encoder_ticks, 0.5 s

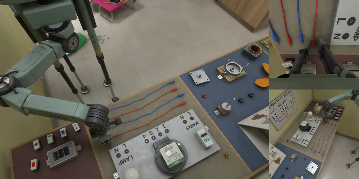R joints 44 102 -90 104 -81 91 -37, 716 54 52, 1 -9 -100, 99 12 0, 24. Torso joints 618. Base. Camera 958 147 836, -49 13 -86, 33 94 -4
2548,3207,1020,3236,1121,3081,1631,24,618,0,0,2048

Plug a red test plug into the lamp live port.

2550,3199,1009,3240,1110,3071,1632,24,618,0,0,2048
